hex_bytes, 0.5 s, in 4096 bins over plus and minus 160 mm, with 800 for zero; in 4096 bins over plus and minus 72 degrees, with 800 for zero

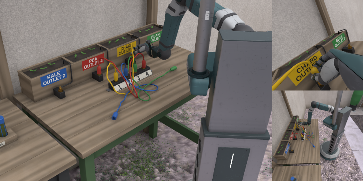R -7 836 1763, -90 39 20, 21 -1 98, 15, tips 12 28 124, 21 58 126, 2 58 126. Base. Camera 1783, 1 53 85, 100 -1 0

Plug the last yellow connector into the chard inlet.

77A7E984680D8017FBFEA800800800800800800800800800800800800
